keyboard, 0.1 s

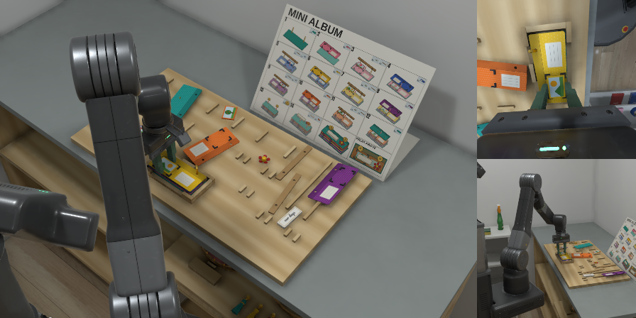R -180 1085 987, 3 100 2, -63 3 -77, 33. Camera 1145, 0 74 68, 100 0 0

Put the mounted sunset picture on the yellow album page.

> f1 j1 x5
